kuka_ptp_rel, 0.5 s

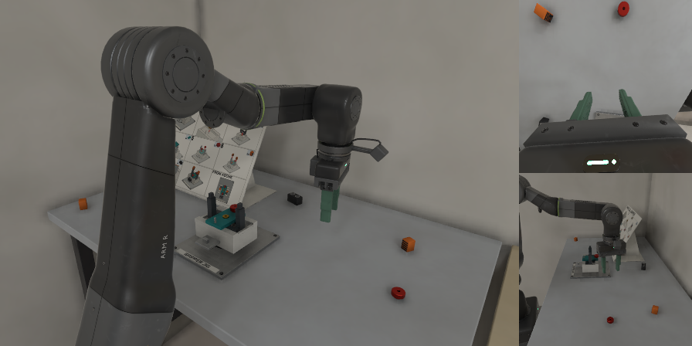R joints 13 25 71 0 84 76, 523 -176 930, 0 1 -100, -100 -1 0, 50. Torso joints 248. Base. Camera -154 -327 1284, 84 39 -37, 42 -91 0

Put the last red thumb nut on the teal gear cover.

PTP_REL {A1 12.90, A2 4.37, A3 0.11, A4 -0.16, A5 -4.31, A6 -32.70}
